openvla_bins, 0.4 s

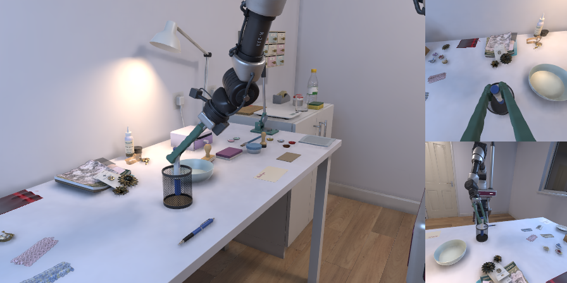R -100 37 939, -64 64 43, 35 -26 90, 13. Camera 444, 0 -96 -29

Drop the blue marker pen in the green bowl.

128 68 118 137 122 121 29
